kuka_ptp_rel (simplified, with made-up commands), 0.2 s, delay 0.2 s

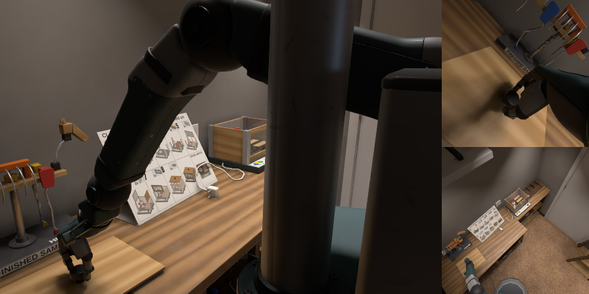R joints -89 65 78 0 0, 61 678 34, 0 -1 -100, 2 100 -1, 26, tips 15 19 124, 15 75 125, 6 44 74. Torso joints 778. Base. Camera -278 103 471, 81 52 -27, 54 -84 0

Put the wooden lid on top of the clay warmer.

PTP_REL {A1 -0.05, A2 0.04, A3 -0.02, A4 -0.02, A5 0.04}
GRIP(26.2)
SET_thumb({thumb_x 0.0, thumb_y -1.7, thumb_z 0.5})
SET_index({index_x 0.0, index_y 2.5, index_z 0.9})
SET_middle({middle_x 0.2, middle_y -0.2, middle_z 1.0})
